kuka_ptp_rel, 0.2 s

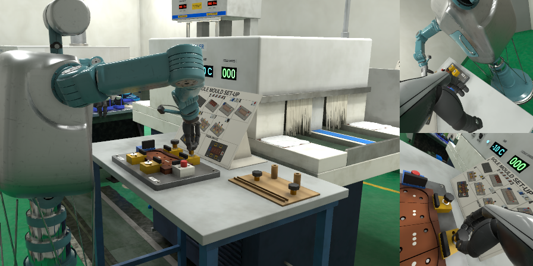R joints 119 50 -125 120 65 -37 45, 479 -161 87, 0 0 -100, 79 61 0, 24, tips 15 28 124, 24 67 125, 6 66 124. L joints 88 90 -77 122 127 -80 -71, 315 321 153, 0 0 -100, 18 98 0, 64, tips 15 -7 124, 21 -87 126, 4 -86 125. Torso joints 291. Base. Camera -230 -1279 442, 54 81 -23, 83 -55 1

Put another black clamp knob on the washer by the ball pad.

R: PTP_REL {A1 -8.88, A2 -1.28, A3 10.69, A4 3.75, A5 -11.23, A6 -19.74, A7 24.41}
R: GRIP(8.8)
L: PTP_REL {A1 -0.20, A2 -0.01, A3 -0.15, A4 -0.01, A5 -0.13, A6 0.20, A7 -0.15}
L: GRIP(64.6)
SET_torso({t1 1.5})
